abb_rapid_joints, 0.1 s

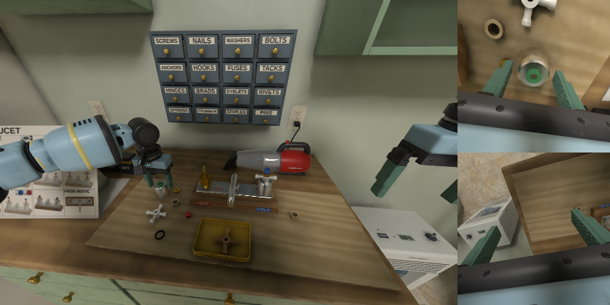R joints 140 58 -88 109 -68 108 -126, 425 -301 244, -1 0 -100, 0 100 0, 110. L joints 119 48 -96 87 93 -88 39, 559 307 60, 0 1 -100, 1 100 1, 63. Torso joints 433. Base. Head 7 32. Camera 189 11 454, 84 10 -54, 12 -99 0
T_ROB_R: MoveAbsJ [140.0,58.4,-88.0,108.9,-67.9,108.3,-125.8], vmax, fine, tool0;
T_ROB_R: g_MoveTo 110.0;
T_ROB_L: MoveAbsJ [119.2,47.6,-96.1,87.3,93.3,-88.2,38.8], vmax, fine, tool0;
T_ROB_L: g_MoveTo 63.1;
Set_torso [432.5];
Set_base [0.0,0.0,0.0];
Set_head [7.2,32.5];

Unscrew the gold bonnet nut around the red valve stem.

T_ROB_R: MoveAbsJ [140.0,58.4,-88.0,108.8,-68.0,108.3,-125.9], vmax, fine, tool0;
T_ROB_L: MoveAbsJ [122.1,46.9,-94.0,86.4,95.1,-92.6,34.8], vmax, fine, tool0;
T_ROB_L: g_MoveTo 51.1;
Set_base [0.0,-0.2,0.0];
